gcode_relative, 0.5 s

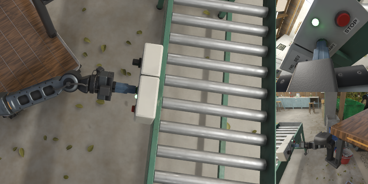R 859 273 945, 70 71 0, 50 -50 -71, 0. Camera 1087 38 2033, -18 22 -96, 61 79 6

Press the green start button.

G91 G1 X2.2 Y2.1 Z0.1
